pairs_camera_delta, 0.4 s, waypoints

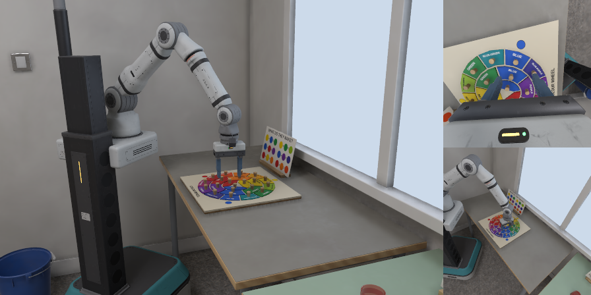R 28 98 1441, 0 96 27, -98 6 -19, 66. Base. Camera 575, -2 -96 -26

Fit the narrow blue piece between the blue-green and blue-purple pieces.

position x=-12 y=-45 z=+22 rotation rx=+0.1 ry=+38.2 rz=+9.8 grip=+44 | base forward=+0 left=+0 turn_left=+0.0
